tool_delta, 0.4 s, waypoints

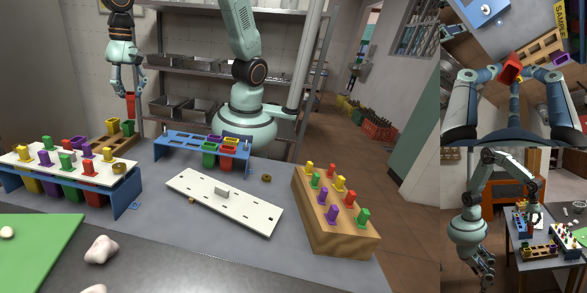R -277 177 673, -1 100 1, -95 -1 -32, 30, tips 0 -29 147, 17 11 144, -16 11 144. Base. Camera 383, 4 45 89, 100 -8 0

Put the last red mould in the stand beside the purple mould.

R536420499501500455485t500517493i500489497m500489498 B500500500
